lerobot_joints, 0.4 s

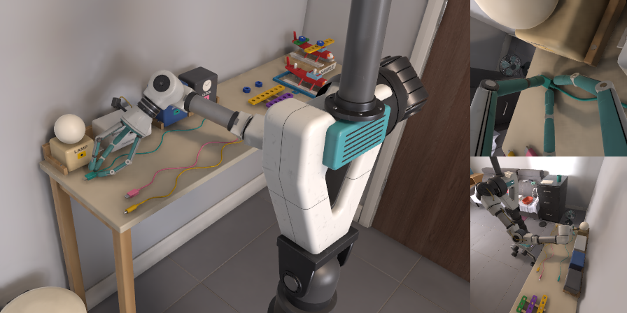R joints 44 12 -29 67 -112 75 -65, 653 104 19, 9 73 -68, -8 -67 -74, 17, tips 0 -14 199, 13 8 200, -12 9 200. Torso joints 285. Base. Camera -318 578 831, 56 -59 -58, -68 -73 8
{"j1.pos": 44.3, "j2.pos": 11.5, "j3.pos": -28.9, "j4.pos": 66.5, "j5.pos": -111.7, "j6.pos": 75.3, "j7.pos": -64.6, "grip.pos": 10, "thumb_x.pos": 0.0, "thumb_y.pos": -14.0, "thumb_z.pos": 199.3, "index_x.pos": 12.9, "index_y.pos": 8.3, "index_z.pos": 199.9, "middle_x.pos": -12.3, "middle_y.pos": 8.8, "middle_z.pos": 199.8, "t1.pos": 284.6, "forward.pos": 0.0, "left.pos": 0.0, "turn_left.pos": 0.0}

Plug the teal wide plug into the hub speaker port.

{"j1.pos": 44.2, "j2.pos": 11.2, "j3.pos": -29.1, "j4.pos": 65.0, "j5.pos": -111.4, "j6.pos": 74.8, "j7.pos": -66.2, "grip.pos": 9, "thumb_x.pos": 0.0, "thumb_y.pos": -14.0, "thumb_z.pos": 199.8, "index_x.pos": 12.9, "index_y.pos": 8.2, "index_z.pos": 200.2, "middle_x.pos": -12.2, "middle_y.pos": 7.6, "middle_z.pos": 199.7, "t1.pos": 284.5, "forward.pos": 0.1, "left.pos": -0.1, "turn_left.pos": 0.0}
